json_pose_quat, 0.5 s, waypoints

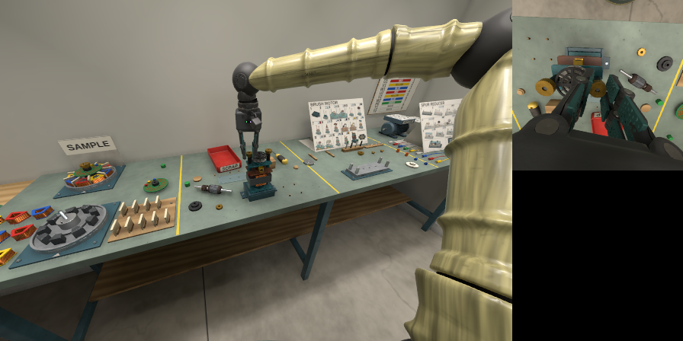R 677 -148 200, 1 0 -100, 20 98 0, 22. Base. Head -15 33. Camera 136 -24 479, 81 -22 -54, -27 -96 0
{"arm": {"position": [0.677, -0.148, 0.200], "rotation": [0.003, 0.099, 0.995, 0.000], "gripper": 0.022}, "base": [0.000, 0.000, 0.000], "head": [-0.270, 0.575]}

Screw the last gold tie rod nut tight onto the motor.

{"arm": {"position": [0.676, -0.148, 0.201], "rotation": [0.003, 0.286, 0.958, 0.000], "gripper": 0.000}, "head": [-0.272, 0.575]}
